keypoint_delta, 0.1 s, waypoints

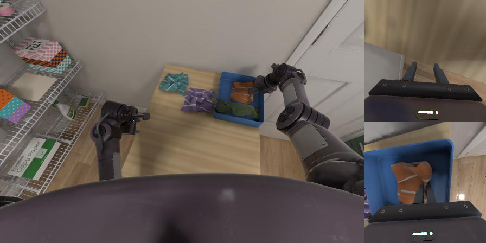R 400 655 559, -27 93 26, 93 32 -17, 8. L -212 611 317, 6 97 25, -6 25 -97, 45. Base. Camera 1444, 0 87 49, 100 0 0

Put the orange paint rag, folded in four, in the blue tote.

R501498500488496503514505498 L501500500498502496499500505
